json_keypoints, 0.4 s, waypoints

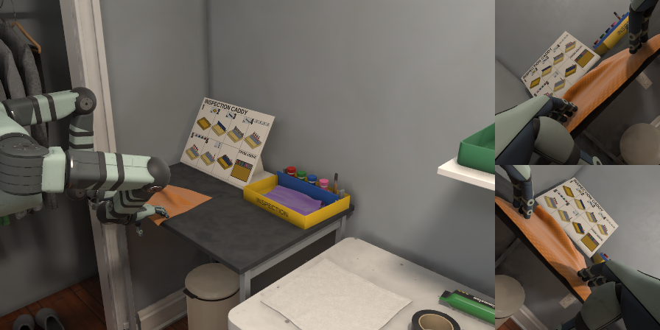R 480 16 -11, 42 13 -90, 90 6 43, 81, tips 12 -10 103, 18 89 104, 4 92 105, -11 91 102. L 477 174 -12, 44 -9 -89, -90 -5 -44, 81, tips 13 10 103, 18 -89 104, 3 -92 104, -11 -90 101. Base. Camera -157 -1226 757, 60 70 -38, 76 -65 0
{"right": {"points": [429.4, 0.7, 96.3, 434.6, 13.0, -33.1, 525.2, 19.5, 10.2], "thumb": [12.2, -10.4, 102.8], "index": [17.7, 89.4, 104.1], "middle": [3.6, 92.0, 105.0], "ring": [-10.6, 90.9, 102.3]}, "left": {"points": [423.3, 185.2, 95.2, 431.4, 171.6, -33.9, 521.6, 176.6, 10.4], "thumb": [12.5, 10.5, 103.2], "index": [18.0, -89.3, 103.8], "middle": [3.4, -91.5, 104.5], "ring": [-10.6, -90.3, 101.4]}, "base": [0.0, 0.0, 0.000]}

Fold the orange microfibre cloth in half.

{"right": {"points": [418.9, -0.2, 94.7, 426.4, 12.3, -33.3, 510.8, 18.4, 6.4], "thumb": [12.2, -10.3, 102.9], "index": [17.6, 88.7, 104.4], "middle": [3.6, 82.2, 106.0], "ring": [-10.6, 89.7, 102.3]}, "left": {"points": [414.2, 185.9, 93.6, 424.3, 172.3, -34.1, 508.8, 177.1, 6.6], "thumb": [12.6, 10.3, 102.8], "index": [17.9, -89.3, 103.8], "middle": [3.4, -83.6, 106.6], "ring": [-10.6, -88.4, 101.9]}, "base": [0.1, -0.1, 0.000]}
